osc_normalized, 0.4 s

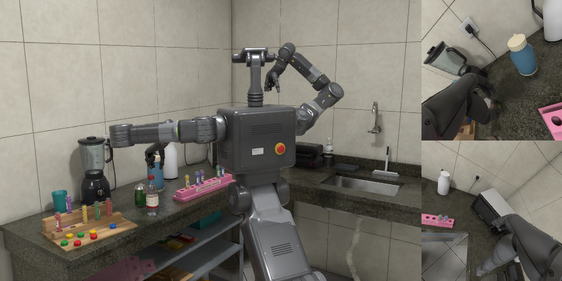R 392 -330 539, 0 0 -100, 100 0 0, 96, tips 15 -12 123, 21 106 124, 4 106 125, -13 107 122, -28 104 102. L 436 301 189, 0 0 -100, -81 -58 0, 34, tips 15 -22 124, 24 -71 125, 6 -71 126, -10 -40 66, -21 -39 59. Base. Camera -1372 790 681, 90 -39 -19, -40 -92 -1

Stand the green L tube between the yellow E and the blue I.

[-0.004, 0.005, 0.002, 0.000, 0.000, 0.000, -1.00, 0.000, 0.000, 0.000, 0.000, 0.000, 0.000, 0.000, 0.000, 0.000, 0.000, 0.000, 0.000, 0.000, 0.000, 0.000, -0.297, 0.607, -0.014, 0.005, 0.006, 0.332, 0.28, 0.000, 0.000, 0.000, 0.000, 0.000, 0.000, 0.000, 0.000, 0.000, 0.000, 0.000, 0.000, 0.000, 0.000, 0.000, 0.000, 0.000, 0.000]
